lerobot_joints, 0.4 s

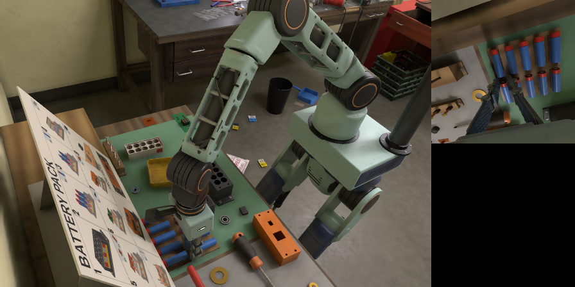R joints 9 48 26 95 -24 48 -153, 531 84 30, -8 0 -100, -1 -100 0, 20. Torso joints 371. Base. Camera 790 469 795, -44 -60 -67, -85 51 11
{"j1.pos": 9.3, "j2.pos": 48.3, "j3.pos": 25.6, "j4.pos": 94.6, "j5.pos": -24.4, "j6.pos": 47.6, "j7.pos": -152.6, "grip.pos": 15, "t1.pos": 371.0, "forward.pos": 0.0, "left.pos": 0.0, "turn_left.pos": 0.0}

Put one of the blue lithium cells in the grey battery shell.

{"j1.pos": 9.3, "j2.pos": 48.3, "j3.pos": 25.5, "j4.pos": 94.6, "j5.pos": -24.5, "j6.pos": 47.5, "j7.pos": -152.6, "grip.pos": 7, "t1.pos": 371.0, "forward.pos": -0.2, "left.pos": 0.0, "turn_left.pos": 0.0}
